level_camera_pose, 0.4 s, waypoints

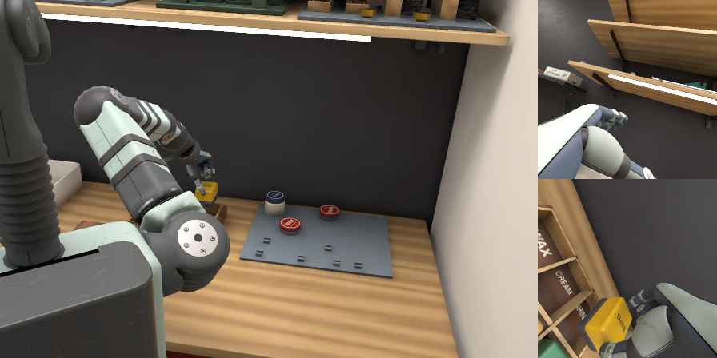R -138 585 1168, 36 93 -5, 14 0 99, 37, tips 13 6 104, 12 72 105, 6 37 53, -8 36 47. L -644 309 862, 75 14 65, 56 41 -72, 81, tips 13 10 103, 18 -89 104, 3 -89 105, -11 -90 102. Base. Camera 1496, 2 43 90, 100 -4 0
R465646542536593495514500599037t500500500i500500500m500500500r500500500 L339577465575514565556541428081t500500500i500500500m500500500r500500500 B500500500

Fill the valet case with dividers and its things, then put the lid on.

R466646542536593495514500599021t500511499i500489499m500499501r500500501 L339577466575514565555541428081
